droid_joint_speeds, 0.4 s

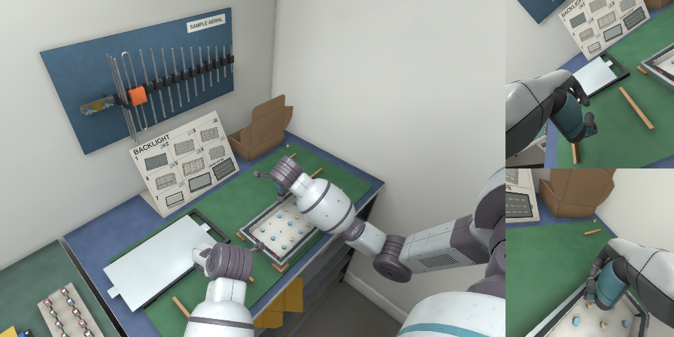R joints 31 9 -14 104 -24 -110 65, 668 -250 909, 1 1 -100, 45 -90 0, 0, tips 24 44 133, 27 71 136, 9 56 78. L joints 32 43 -34 126 23 -87 47, 576 183 950, 0 0 -100, -100 1 0, 6, tips 24 -39 133, 26 -77 135, 8 -54 93. Torso joints 550. Base. Camera 162 448 1783, 52 -54 -65, -71 -70 1

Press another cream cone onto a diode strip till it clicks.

[-0.10, -0.47, -0.06, 0.03, -0.60, -0.20, 0.15, 1.00, 0.000, 0.000, 0.000, 0.000, 0.000, 0.000, 0.000, 0.000, 0.000, 0.00, 0.00, 0.00, 0.00, 0.00, 0.00, 0.00, 0.94, 0.000, 0.000, 0.000, 0.000, 0.000, 0.000, 0.000, 0.000, 0.000, 0.000, 0.000, 0.000, 0.000]
